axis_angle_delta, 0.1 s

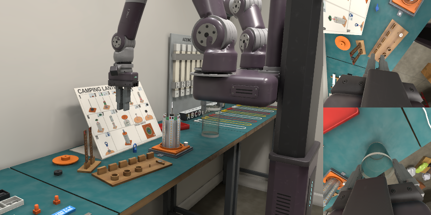R 319 -375 142, -2 1 -100, -50 -86 0, 86. L 393 202 220, 1 0 -100, -98 -21 -1, 14. Base. Camera -304 978 407, 56 -81 -18, -82 -57 2

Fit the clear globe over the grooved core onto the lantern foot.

right position: 0.0 0.1 0.8; rotation: 0.58 -0.78 0.23 0.2; gripper: 8.1
left position: 0.0 0.0 0.0
base: 0.0 0.0 0.0
